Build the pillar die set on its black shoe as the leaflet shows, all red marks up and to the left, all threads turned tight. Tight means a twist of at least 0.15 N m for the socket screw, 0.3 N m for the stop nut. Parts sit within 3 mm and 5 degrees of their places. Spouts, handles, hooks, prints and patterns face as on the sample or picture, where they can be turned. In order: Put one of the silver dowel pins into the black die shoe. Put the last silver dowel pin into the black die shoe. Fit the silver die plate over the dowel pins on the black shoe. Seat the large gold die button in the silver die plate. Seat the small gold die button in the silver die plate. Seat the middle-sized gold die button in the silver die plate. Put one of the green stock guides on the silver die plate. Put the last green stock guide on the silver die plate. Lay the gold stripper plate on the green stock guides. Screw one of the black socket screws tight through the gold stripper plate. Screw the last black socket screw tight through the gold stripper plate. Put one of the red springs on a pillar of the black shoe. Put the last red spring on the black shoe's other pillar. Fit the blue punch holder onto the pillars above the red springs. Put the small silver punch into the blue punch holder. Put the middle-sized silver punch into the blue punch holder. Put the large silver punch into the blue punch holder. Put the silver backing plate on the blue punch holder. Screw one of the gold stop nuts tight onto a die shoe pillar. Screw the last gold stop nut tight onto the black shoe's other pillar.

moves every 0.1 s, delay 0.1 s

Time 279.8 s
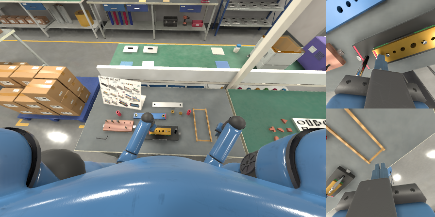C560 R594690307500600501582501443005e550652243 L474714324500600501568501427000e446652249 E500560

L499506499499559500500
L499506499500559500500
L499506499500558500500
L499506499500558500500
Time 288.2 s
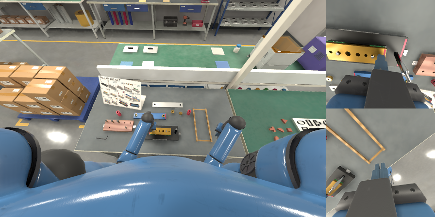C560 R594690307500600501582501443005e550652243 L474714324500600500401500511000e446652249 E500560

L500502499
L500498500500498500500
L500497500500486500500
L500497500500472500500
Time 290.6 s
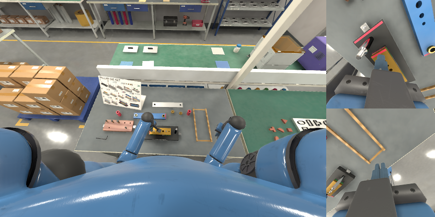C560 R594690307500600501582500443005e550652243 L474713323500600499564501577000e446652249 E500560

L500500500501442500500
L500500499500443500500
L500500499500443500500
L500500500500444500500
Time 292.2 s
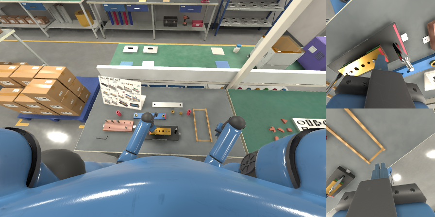C560 R594690307500600501582501443005e550652243 L474714324500600500432500573000e446652249 E500560

L499506499499558500500
L499506499499559500500
L499506499500559500500
L499506499500558500500
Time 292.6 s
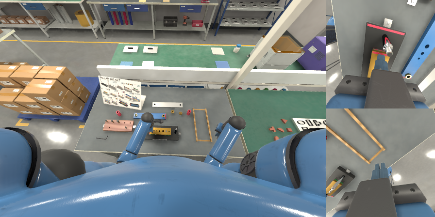C560 R594690307500600501582501443005e550652243 L474714324500600500510500600000e446652249 E500560

L499506499499558500500
L499506499499559500500
L499506499500559500500
L499506499500558500500
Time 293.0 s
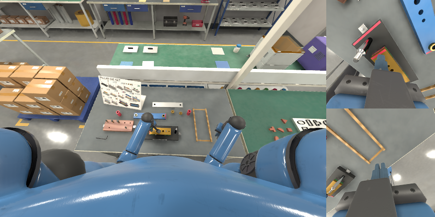C560 R594690307500600501582501443005e550652243 L474714324500600500583500556000e446652249 E500560

L499506499499558501500
L499506499499558501500
L499506499500559500500
L499506499500559500500
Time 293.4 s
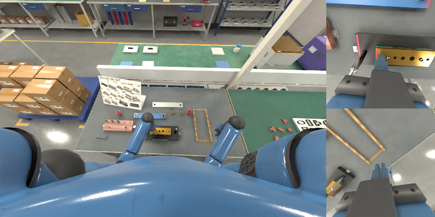C560 R594690307500600501582501443005e550652243 L474714324500600500593500463000e446652249 E500560

L499506499499559500500
L499506499499559500500
L499506499500558500500
L499506499500558500500
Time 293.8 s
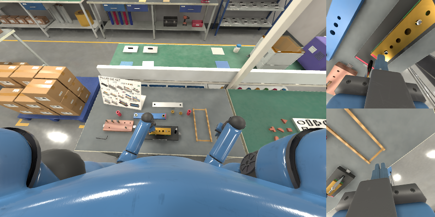C560 R594690307500600501582501443005e550652243 L474714324500600500540500408000e446652249 E500560

L499506499500559500500
L499506499499559500500
L499506499499558501500
L499506499500558500500
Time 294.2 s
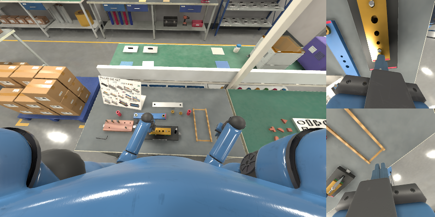C560 R594690307500600501582501443005e550652243 L474714324500600500446500416000e446652249 E500560

L500506499500559500500
L500506499500557500500
L499506499499549500500
L499506499499538500500
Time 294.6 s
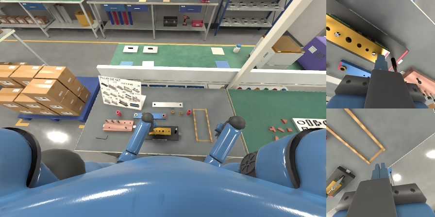C560 R594690307500600501582501443005e550652243 L474714324500600500401500485000e446652249 E500560

L499506499500522500500
hold
hold
L500502499
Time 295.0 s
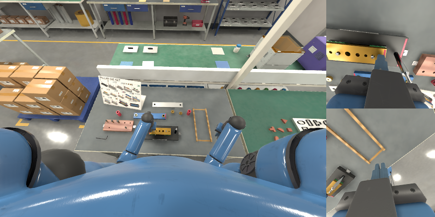C560 R594690307500600501582501443005e550652243 L474714324500600501401500511000e446652249 E500560

L500498500499498500500
L500497500499486500500
L500497500500471500500
L500498499500457500500
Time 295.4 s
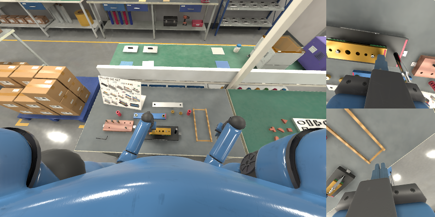C560 R594690307500600501582500443005e550652243 L474714323500600500400500502000e446652248 E500560

L500499499500447500500
L500500500500443501500
L500500501500443501500
L500500501500443500500
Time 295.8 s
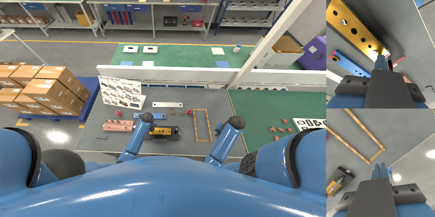C560 R594690307500600501582501443005e550652243 L474713323500600500426500433000e446652249 E500560

L500500500500442500500
L500500499500442500500
L500500499500442500500
L500500500500442500500
